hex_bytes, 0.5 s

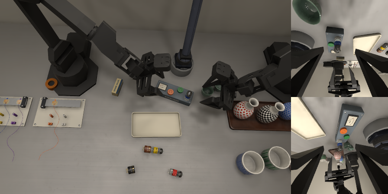R 90 614 350, 67 74 -2, 11 -7 99, 66. L 246 628 325, -60 79 16, -27 -1 -96, 66. Camera 734, 5 90 44, 100 -5 0

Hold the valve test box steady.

7978B6B1A75B7436000008287AA95A92D743A77000
